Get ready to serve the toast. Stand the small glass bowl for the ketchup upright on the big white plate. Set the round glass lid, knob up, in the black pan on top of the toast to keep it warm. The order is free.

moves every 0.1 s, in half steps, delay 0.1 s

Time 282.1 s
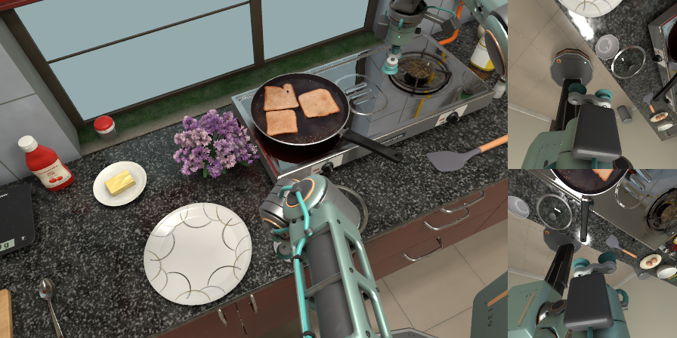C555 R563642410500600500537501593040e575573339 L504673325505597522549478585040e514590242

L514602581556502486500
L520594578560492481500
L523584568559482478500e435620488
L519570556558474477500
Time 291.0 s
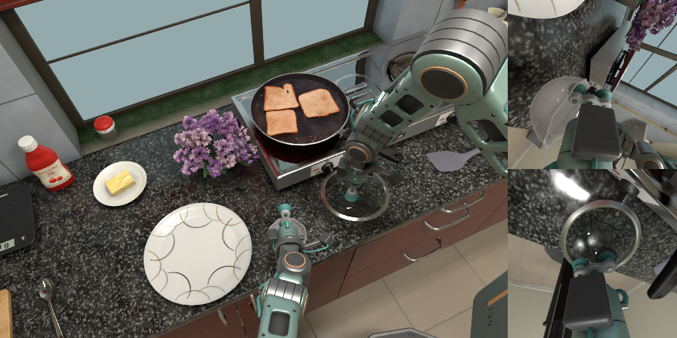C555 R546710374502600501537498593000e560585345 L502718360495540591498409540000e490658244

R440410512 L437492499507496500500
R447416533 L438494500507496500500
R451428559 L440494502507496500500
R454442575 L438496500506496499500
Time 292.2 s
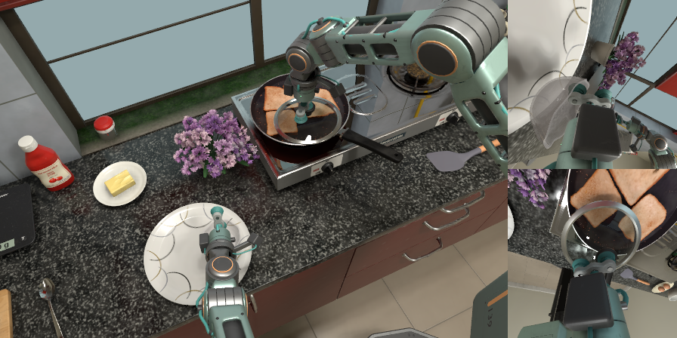C555 R517682417502600503537496593000e563591362 L460716359486537592493407536000e490662243

R486522586 L440512499507494500500e518536520
R491524572 L445520498e523546523
R494528550 L462532498e528550527
R495532531 L478538499506498502500e530548526
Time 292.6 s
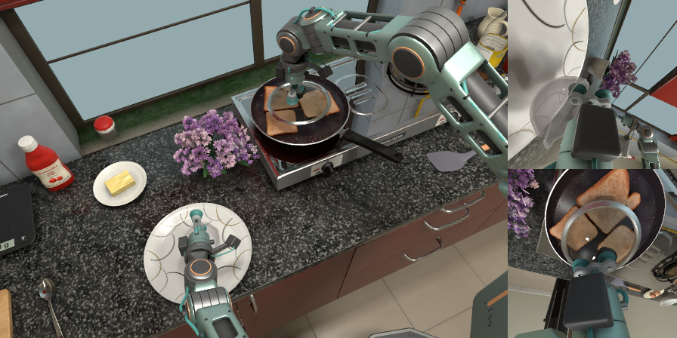C555 R513687437502600504537496593000e561605376 L447719358483536592492407535000e493668248

R498528513 L493532500e526540519
R500520503 L500522500e519530508
R501508498 L501510498e512518501
R502504497 Le507512497
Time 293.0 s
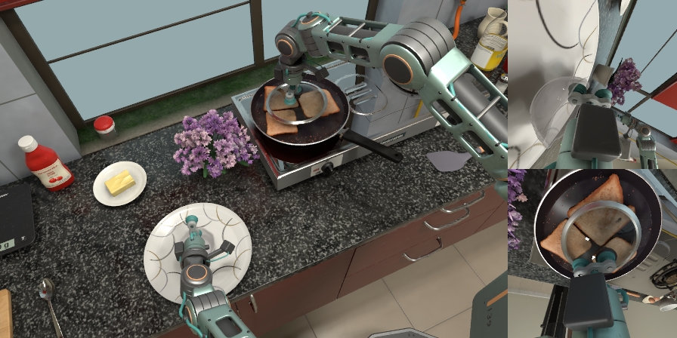C555 R512693441501600505537495593000e560611380 L444726358482536592492407535000e498675253

hold
hold
hold
R500504500494500501530 L502504501501502498530
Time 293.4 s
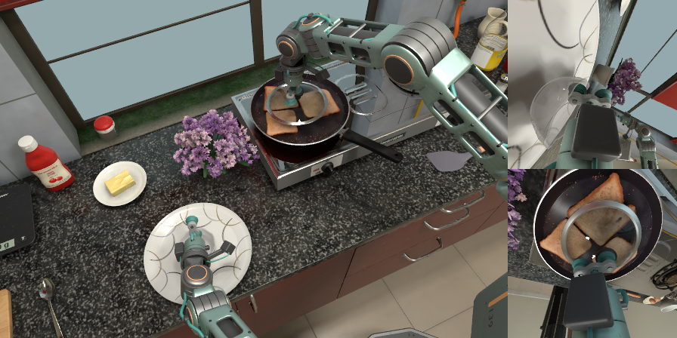C555 R513693441500600505537495593000e560611380 L444726358481536591492407535000e498675253

hold
hold
L500502500504500501500
hold
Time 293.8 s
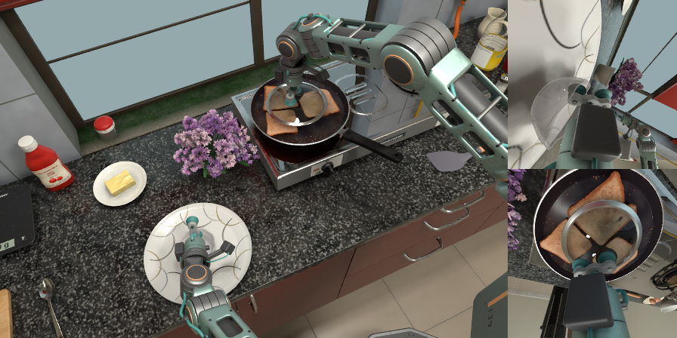C555 R512694441500600505537496593040e560611380 L444727358482537591491407536040e499676254

hold
hold
hold
R498498499
R500496500 L501496498
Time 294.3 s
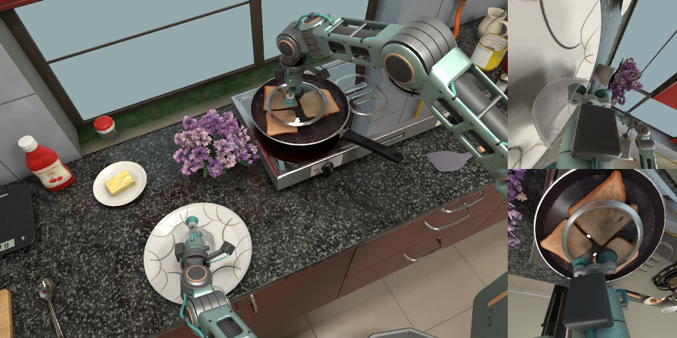C555 R513694441500600503537497593040e561612381 L444727358482536592492407535040e499676254

R500490500 L502492494
R501470498 L503478478e467474457
R501448498 L505460465
R502434494 L507440456
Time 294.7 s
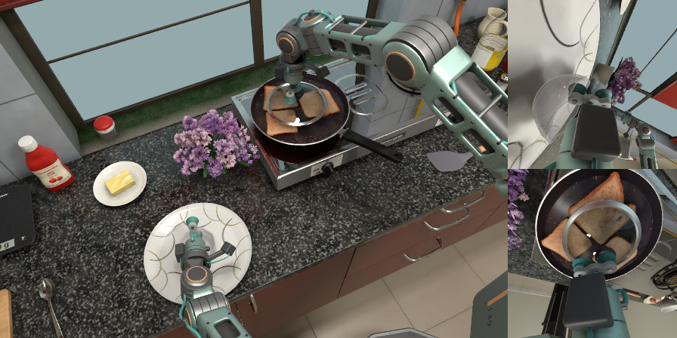C555 R513691441500600503537497593040e561610381 L444725356482536592492407535040e495673249

R505428489 L511432454
R509428484 L510428455
R513434478 L508428457
R514438473 L508432461
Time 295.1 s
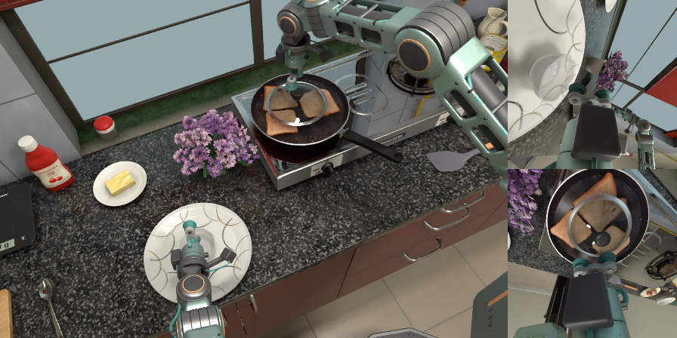C555 R513676439500600503537497593040e565602377 L446711347482536592492407535040e486659234

R513446475 L507444466
R509468484 L504468481
L501490496
hold
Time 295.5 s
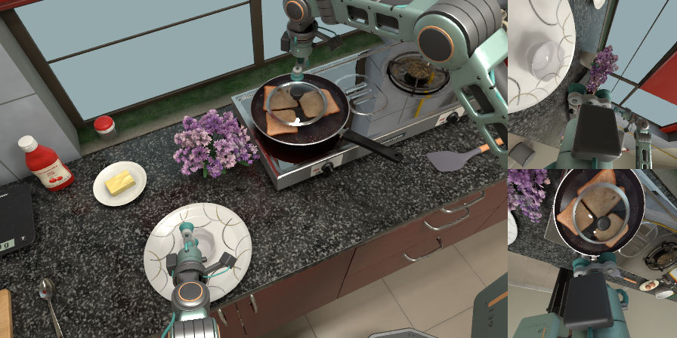C555 R516665434500600503537497593040e568593372 L448699340482536592492407535040e483649224

hold
hold
hold
R502496497 L502496497
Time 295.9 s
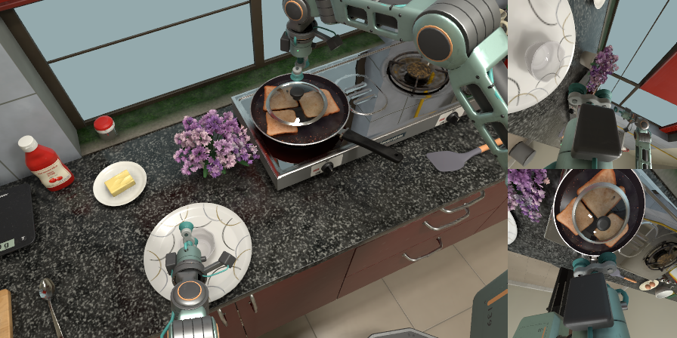C555 R516665434500600503537497593040e568593372 L447699340482536592492407535040e483648224

hold
hold
hold
hold
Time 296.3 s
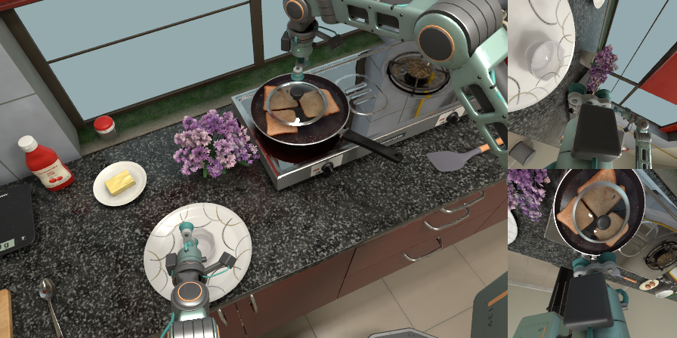C555 R516665434500600503537497593040e568593372 L448699340482536592492407535040e483648224

hold
hold
hold
hold
